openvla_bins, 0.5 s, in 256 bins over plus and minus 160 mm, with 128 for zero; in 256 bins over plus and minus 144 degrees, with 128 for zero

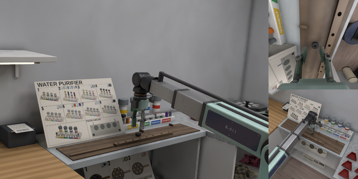R 18 175 1530, -8 98 17, 75 17 -65, 40. Base. Camera 495, 6 -98 -17

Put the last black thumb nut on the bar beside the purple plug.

129 129 128 128 128 128 107 128 128 128
